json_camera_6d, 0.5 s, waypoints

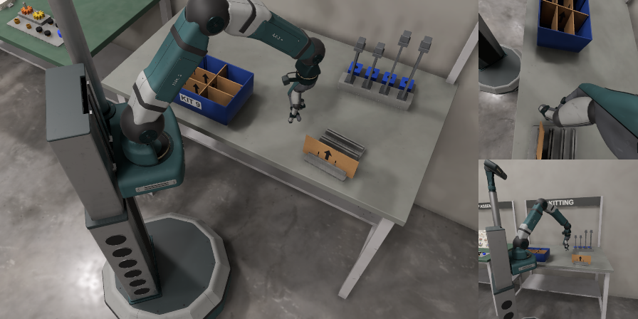R 193 -131 1339, 18 93 31, -26 -25 93, 0, tips 49 47 118, 21 45 120, 5 40 64. Base. Camera 1142, 1 -59 -81
{"arm": {"position": [0.193, -0.131, 1.339], "rotation": [-0.947, 0.251, -0.199, -0.263, -0.254, 0.931], "gripper": 0.000, "thumb": [0.049, 0.047, 0.118], "index": [0.021, 0.045, 0.120], "middle": [0.005, 0.040, 0.064]}, "base": [0.000, 0.000, 0.000]}

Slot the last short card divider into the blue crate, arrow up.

{"arm": {"position": [0.293, -0.068, 1.307], "rotation": [-0.774, 0.512, -0.373, -0.506, -0.147, 0.850], "gripper": 0.000, "thumb": [0.050, 0.047, 0.118], "index": [0.021, 0.045, 0.120], "middle": [0.005, 0.040, 0.064]}, "base": [0.001, 0.000, 0.000]}
